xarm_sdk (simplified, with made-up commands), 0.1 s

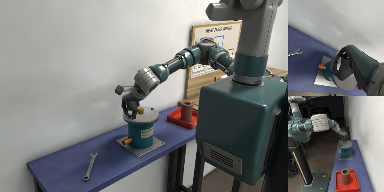R 510 -6 931, 2 -1 -100, 97 -22 2, 5, tips 19 32 106, 18 61 108, 7 45 63, -10 43 56, -22 42 51. Camera -198 606 1407, 66 -65 -38, -69 -72 2
arm.set_servo_cartesian([510.1, -5.5, 930.8, 178.8, 0.4, 77.0])
arm.set_gripper_position(48)
arm.move_thumb(18.6, 32.5, 106.5)
arm.move_index(18.3, 60.5, 108.2)
arm.move_middle(6.7, 45.2, 63.1)
arm.move_ring(-9.9, 43.2, 55.7)
arm.move_little(-21.9, 41.6, 50.6)

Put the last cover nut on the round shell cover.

arm.set_servo_cartesian([510.9, -6.8, 931.4, 179.2, 0.0, 105.5])
arm.set_gripper_position(98)
arm.move_thumb(17.6, 28.4, 106.4)
arm.move_index(17.3, 66.5, 107.2)
arm.move_middle(6.7, 44.2, 67.1)
arm.move_ring(-9.9, 42.2, 57.7)
arm.move_little(-21.9, 40.6, 51.6)
